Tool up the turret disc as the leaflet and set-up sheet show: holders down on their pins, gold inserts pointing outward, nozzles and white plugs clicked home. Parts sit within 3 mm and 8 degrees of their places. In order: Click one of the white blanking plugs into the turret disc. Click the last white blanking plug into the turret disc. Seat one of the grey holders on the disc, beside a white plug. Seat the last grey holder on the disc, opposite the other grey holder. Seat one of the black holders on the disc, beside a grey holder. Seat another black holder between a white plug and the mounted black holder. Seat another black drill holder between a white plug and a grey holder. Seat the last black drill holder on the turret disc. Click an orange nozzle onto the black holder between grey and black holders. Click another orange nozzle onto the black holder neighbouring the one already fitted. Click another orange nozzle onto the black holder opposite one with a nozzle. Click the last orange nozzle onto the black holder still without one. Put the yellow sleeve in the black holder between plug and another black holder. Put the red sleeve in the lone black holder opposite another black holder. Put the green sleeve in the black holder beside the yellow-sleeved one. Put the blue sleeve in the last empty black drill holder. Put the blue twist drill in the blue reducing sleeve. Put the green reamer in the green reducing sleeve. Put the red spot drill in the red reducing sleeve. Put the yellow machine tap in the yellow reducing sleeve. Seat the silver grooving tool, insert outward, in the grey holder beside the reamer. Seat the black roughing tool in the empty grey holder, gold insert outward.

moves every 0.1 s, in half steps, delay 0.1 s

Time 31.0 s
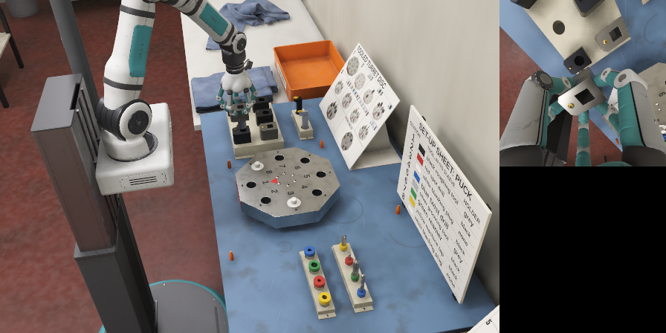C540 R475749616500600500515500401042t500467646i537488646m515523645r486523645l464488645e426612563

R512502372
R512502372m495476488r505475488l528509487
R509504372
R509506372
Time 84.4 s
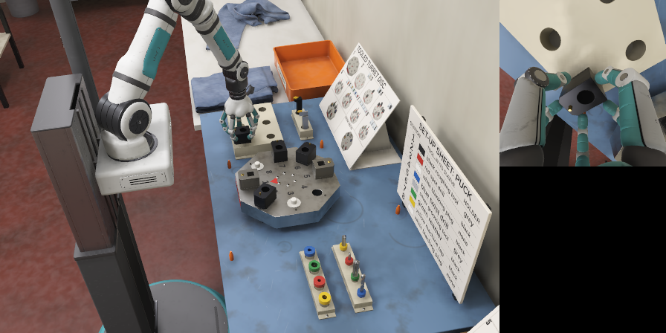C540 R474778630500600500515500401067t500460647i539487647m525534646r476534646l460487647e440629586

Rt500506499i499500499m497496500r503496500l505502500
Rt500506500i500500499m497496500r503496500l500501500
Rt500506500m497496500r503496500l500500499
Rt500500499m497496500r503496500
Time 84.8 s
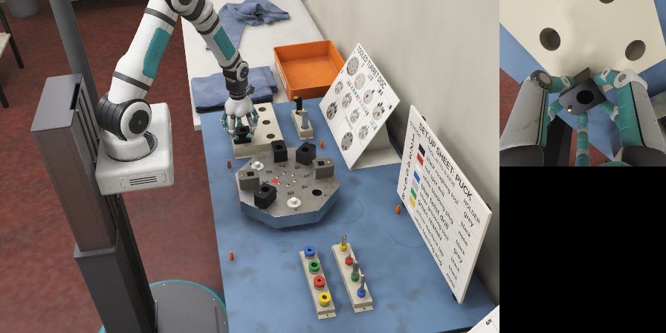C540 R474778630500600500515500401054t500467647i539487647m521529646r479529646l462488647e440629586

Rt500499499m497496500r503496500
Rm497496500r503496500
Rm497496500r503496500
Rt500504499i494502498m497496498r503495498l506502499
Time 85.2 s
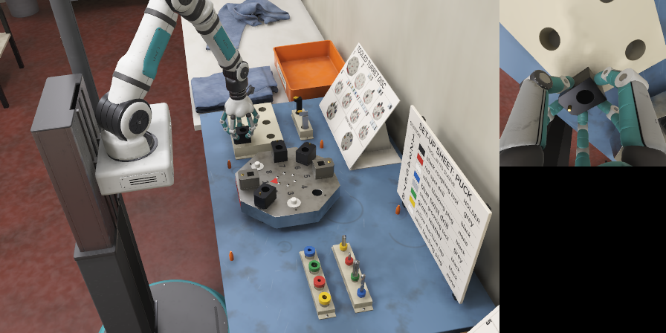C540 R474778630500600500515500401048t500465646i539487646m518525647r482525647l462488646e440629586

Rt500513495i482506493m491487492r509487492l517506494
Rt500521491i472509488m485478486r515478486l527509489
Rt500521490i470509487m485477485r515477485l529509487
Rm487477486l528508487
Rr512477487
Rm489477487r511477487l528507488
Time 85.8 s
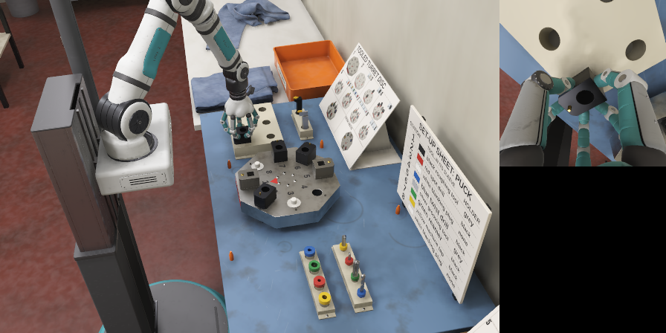C540 R474778630500600500515500401042t500468646i537489646m515524645r486524645l464489646e440630587

Ri471507488
R497494498
hold
Ri471507487m490477487r510477487l528507487
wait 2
R497474498t500521490m491477487r509477487
R497454498
R498436499
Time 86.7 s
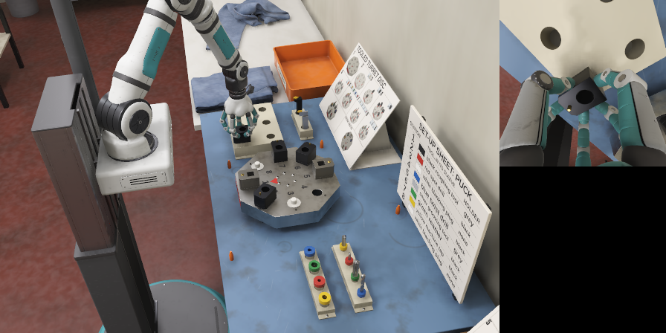C540 R474774630500600500515500401042t500468646i537488646m515523645r485523645l464489646e438627585

R501420496m492477488r508477487
R505408486500492500500
R512406472500480500500
R519418448500466500500t500521490m493477488r507477488l529507487
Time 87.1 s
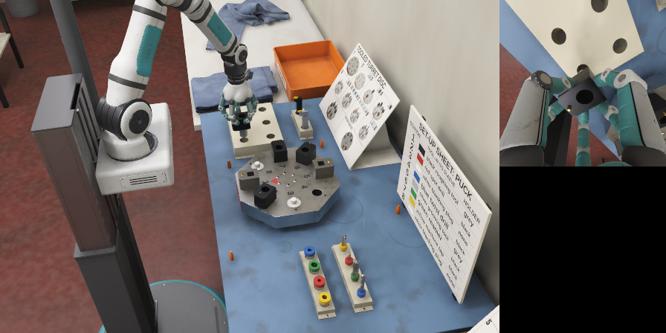C540 R475757627500600500522500402042t500467646i537488646m515523645r485523645l464489646e431618575

R526434425500452500500
R525454412500442500500
R526470411500438500500
R529484410500434500500i470508486m494477488r506477488
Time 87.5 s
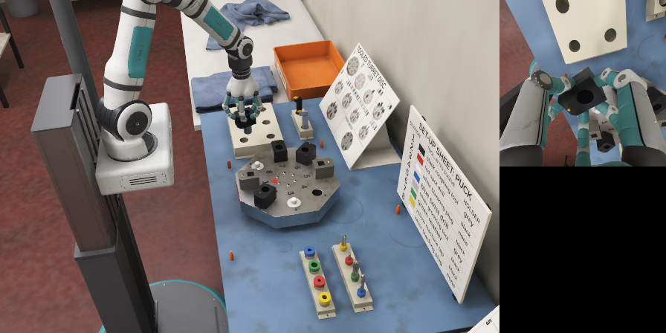C540 R481748610500600500559500419042t500467646i537488646m515523645r485523645l464489646e428612562

R534492414500434500500
R538496414500434500500
R541498417498434499500m495477489r505477488l529507486
R545498419498434499500
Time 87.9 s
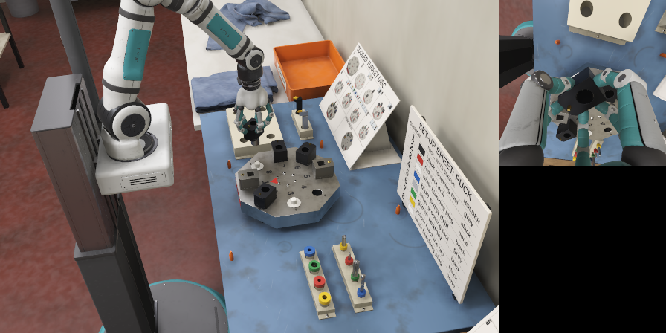C540 R489749592500600500590500457042t500467646i536488646m515523645r485523645l464488646e430611556

R547498423498434499500
R551500423500432500500
R554500426500432500500i470507486m496477489r504477489
R559498429500434500500
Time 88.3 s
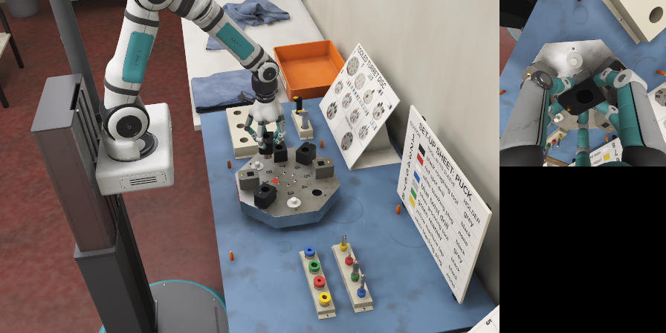C540 R501750576499600500600501506042t500467646i536488646m515523645r485523645l464488646e435613551

R561498433498434499500
R565500435498434499500
R568500438498434499500m497477490r503477490
R570500442501438498500
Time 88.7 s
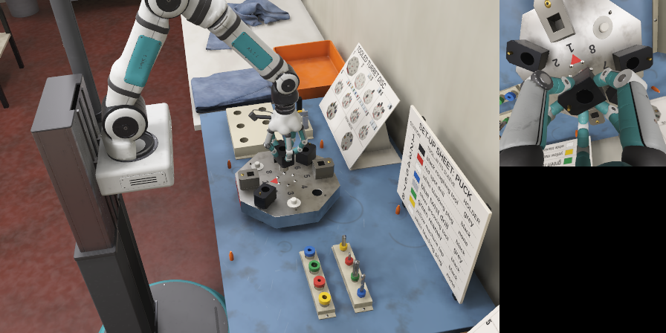C540 R515752562499600500585501553043t500467646i536488646m516523645r485523645l464488646e445617548

R572502446501444498500
R576506443498456499500
R576510443498466499500
R557514454500480500500m498477490r502477490l530507486
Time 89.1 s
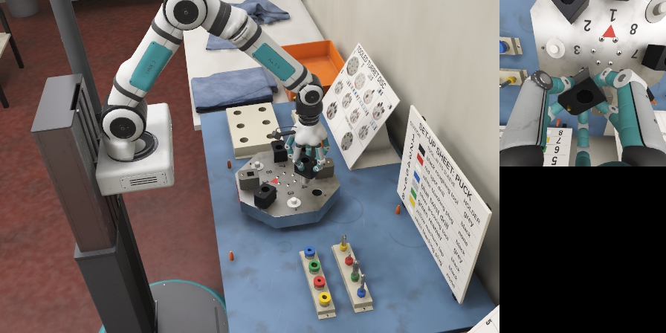C540 R532755551500600500562500578043t500467646i536488646m516523645r485523645l464488646e456624544

R532514469500492500500
R510506485
hold
hold
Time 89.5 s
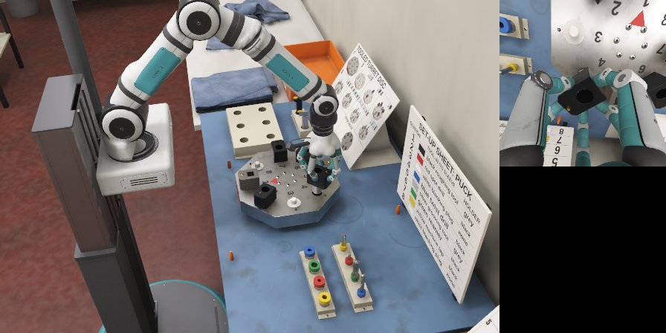C540 R537758546499600500559500581043t500467646i536488646m516523645r484523645l464488646e460627542

R499492502498500499500m499477490r501477490
R500492500
R498494499
R497496500
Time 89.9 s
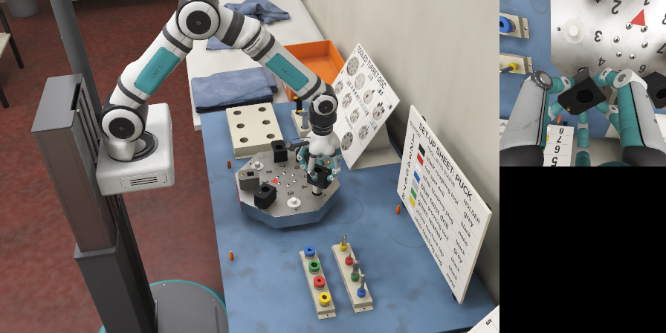C540 R537758547500600500559500581043t500467646i536488646m516523645r484522645l464488646e460627542

R497500500502498501500
R497500500t500522489i469507485m500477490r500477490l530507485
R498502499500500500500
R498502499
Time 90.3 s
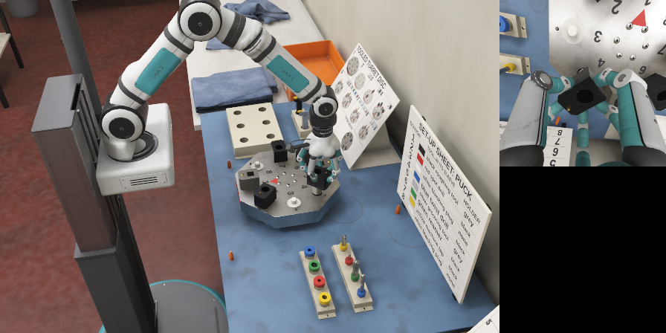C540 R537760547499600500558500581043t500467646i536488646m516522645r484522645l464488646e461628542

R498502499
R498502499
R498502499
R498502499i470507486m500478491l530507486
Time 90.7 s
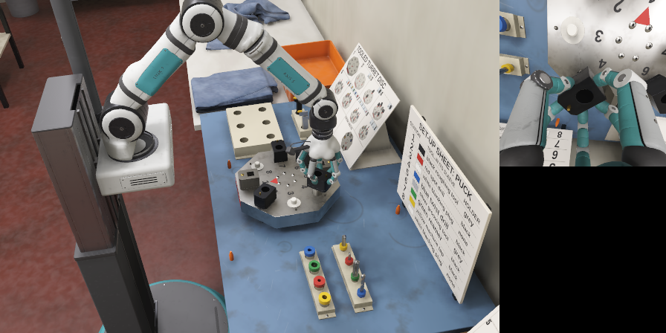C540 R537762547500600500559500581043t500467646i536488646m516522645r484522645l464488646e462629542

R497502498
R497502498
R498502499
R498500499
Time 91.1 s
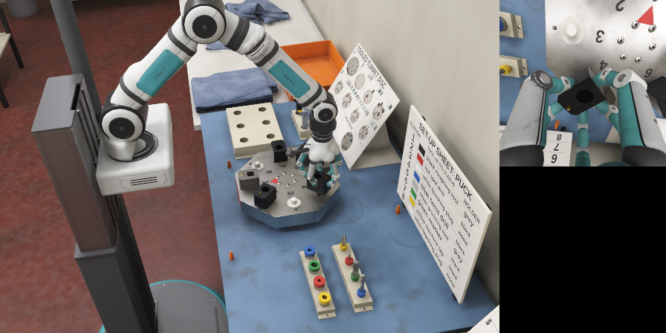C540 R537765547500600500559500581043t500467646i536488646m516522645r484522645l464488646e464631542

R498500499i469507485r500478491l530507485
R497502498
R498502499
R498502499i470506486m500479491l530506485
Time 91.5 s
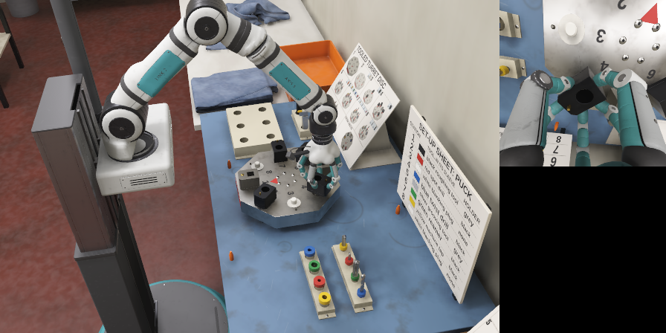C540 R537767547500600500559500581043t500467646i536488646m516522645r484522645l464488646e465632542

R498502499
R496502499
R497502498
R498502499
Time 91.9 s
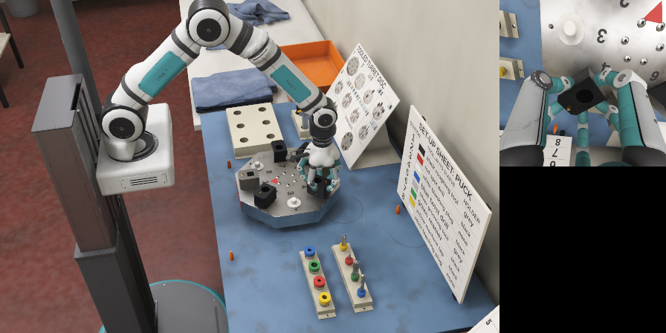C540 R537769547500600500559500581043t500467646i536488646m516522645r484522645l464488646e466633543

R498500499
hold
hold
R498502499t500512495i484503494m498491496r502491496l516503494
R498500499t500499500i499500500m500499500r500499500l501500500
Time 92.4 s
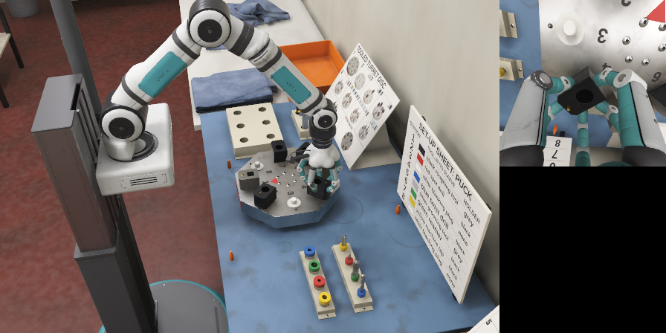C540 R537770547500600500559500581043t500466646i537487646m516522645r484522645l464487646e466633543

Ri501500500m501500500r499500500l499500500
R497498498m501500500r499500500
R497496498t500500499m501501500r499501500
R497494498i500500499m501501500r498501500l499500500
R497480498t500496500i504498500m504504500r496504500l496498500
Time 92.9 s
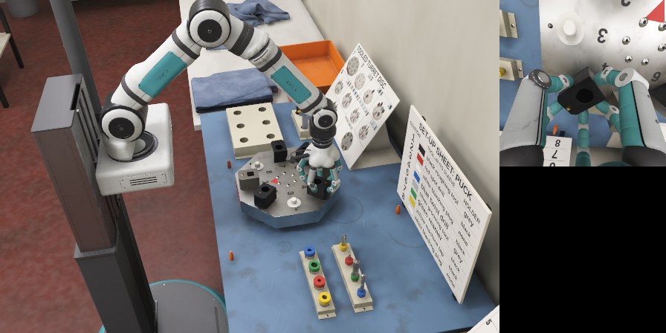C540 R537769547500600500559500581048t500464646i539487646m517525646r484525646l461487646e466633543

R498466499t500491500i509497500m510511500r490511500l491497500
R498460499t500490500i509497500m511513500r490513500l491497500
R498464499t500494500i505499500m507509500r493510500l494499500
R498478499l499500500
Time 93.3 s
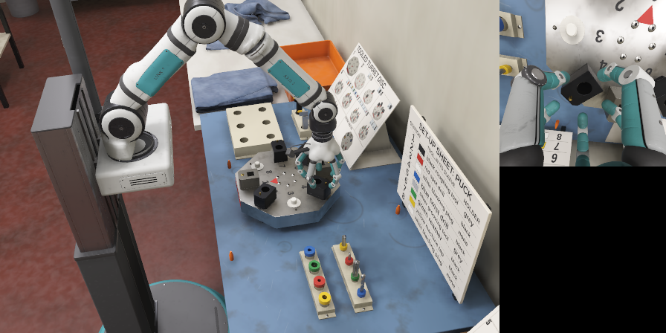C540 R537762547500600500559500581074t500454646i547484646m526536646r474536646l453484646e462629542

Rt500500501i499501501m501501501r499501501
R498498499i498501501l502501501
Ri497501500l503501500
Ri497501500l503501500
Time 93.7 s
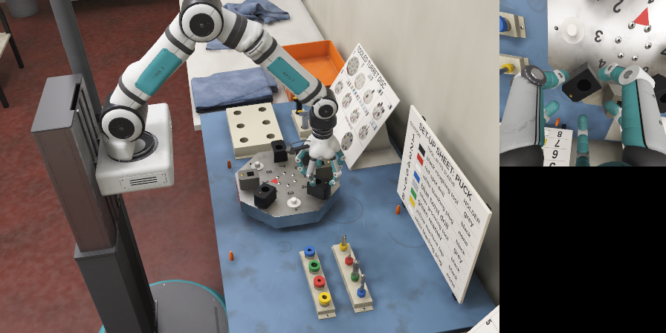C540 R537761547500600500559500581076t500454647i545485647m527537647r473537647l455485646e462629542

hold
R497500498
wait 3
Rt500507503i495502502m497496502r503496502l505502502
hold
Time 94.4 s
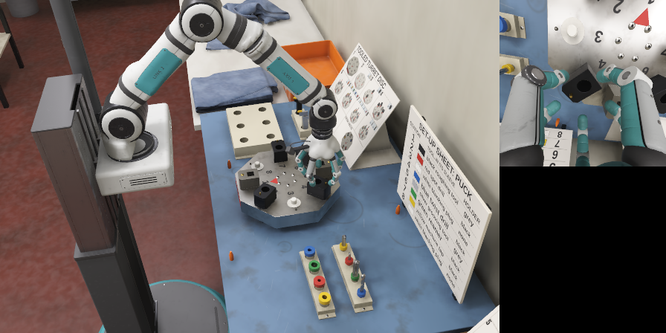C540 R537761547500600500559500581075t500454647i544486647m527537647r473537647l456486646e462629542

Rt500507503m497496502r507490498l505502502
Rt500512500i495502501m496496501r507490497l505502501
Rt500513499i495501502m496495501r507490497l505502502
Rt500515497i495501501m495494500r507491496l506502501
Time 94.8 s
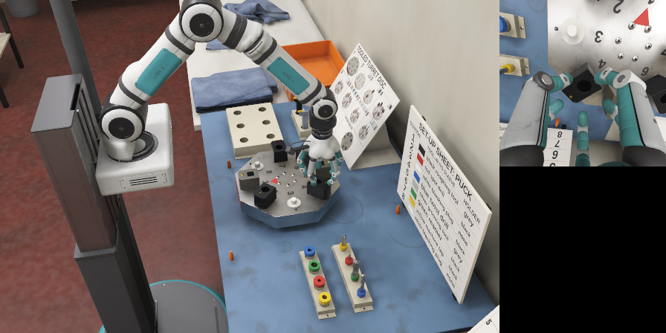C540 R537761547500600500559500581056t500466650i538488649m524532649r480527646l462488649e462629542

Rt500513497i494502500m495493499r507491495l507502500
Ri492503499m495493499r507491495l509503499
Ri492503499m495493499r506491495l509503499
Ri492503499m495493498r506491494l509503498
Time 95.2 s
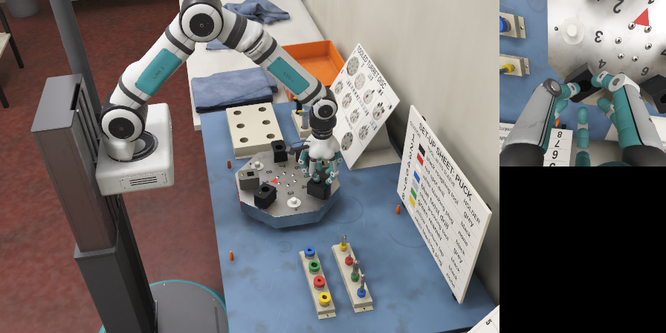C540 R537761547500600500559500581031t500481647i531490649m518525649r488517641l470491649e462629542

Ri492503499m495493498r506492494l509503498
Ri492503498r506492493
R501498498i492502498r506492493
R510492497r505493493
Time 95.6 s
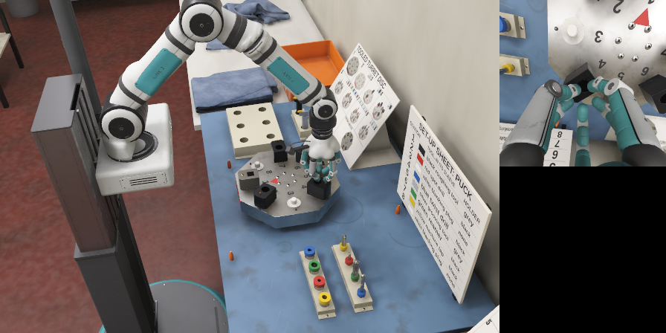C540 R537761547500600500559500581017t500482647i522493648m513518647r495507634l480494647e462629542

R521488495501500498500r505493493
R540494491502502494500r505493492
R560502488502504490500r505493492
R574512486503506482500r505494492
